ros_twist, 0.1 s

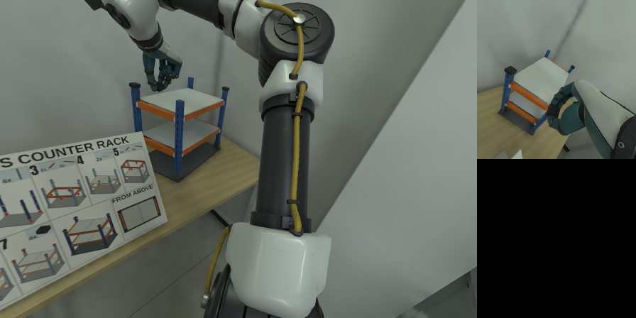R 450 -610 399, 15 -18 -97, -6 -98 17, 22, tips 15 28 124, 23 64 125, 6 64 125, -10 40 58, -21 38 54. Base. Head -76 29. Camera 113 -93 555, 10 -84 -53, -95 -24 19

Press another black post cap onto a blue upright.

twist: {linear: {x: -0.069, y: -0.127, z: -0.007}, angular: {x: -0.14, y: -0.14, z: -0.21}}
gripper: {position: 0.007}
thumb: {thumb_x: 0.000, thumb_y: 0.000, thumb_z: 0.000}
index: {index_x: 0.000, index_y: 0.000, index_z: 0.000}
middle: {middle_x: 0.000, middle_y: 0.000, middle_z: 0.000}
ring: {ring_x: 0.000, ring_y: 0.000, ring_z: 0.000}
little: {little_x: 0.000, little_y: 0.000, little_z: 0.000}
cmd_vel: {linear: {x: 0.000, y: 0.000}, angular: {z: 0.00}}
head: {pan: 0.00, tilt: 0.00}
